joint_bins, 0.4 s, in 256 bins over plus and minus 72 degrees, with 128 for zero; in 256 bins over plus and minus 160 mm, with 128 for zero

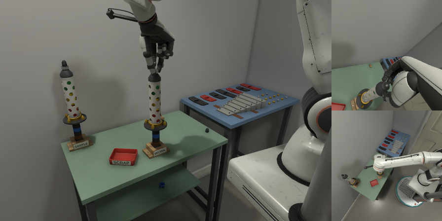R joints -42 15 91 -66 89 69, 577 279 1117, 1 -2 -100, 74 -67 2, 28, tips 11 42 175, 34 89 177, 9 95 178, -14 58 85, -31 58 76. Torso joints 526. Base. Camera -230 553 1330, 84 -34 -42, -38 -93 0

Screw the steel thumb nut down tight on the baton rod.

131 120 138 137 106 116 55 135 127 129 128 130 129 128 128 128 128 126 131 128 126 133 128 128 128 128
